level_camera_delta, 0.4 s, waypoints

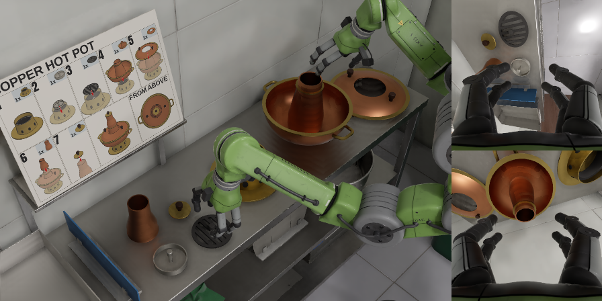R 289 932 1261, -29 90 32, -88 -12 -46, 95, tips 18 -56 147, 18 55 147, -18 55 147, -18 -55 147. L -34 1041 816, -21 97 11, 51 20 -83, 64, tips 18 44 147, 18 -36 147, -18 -36 147, -18 36 147. Base. Camera 1234, 0 71 70, 100 0 0

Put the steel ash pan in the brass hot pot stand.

R485487536520460500501t500500500i500501500m500501500r500499500 L436509500486554517470t500482500i500513500m500513500r500487500 B500500500
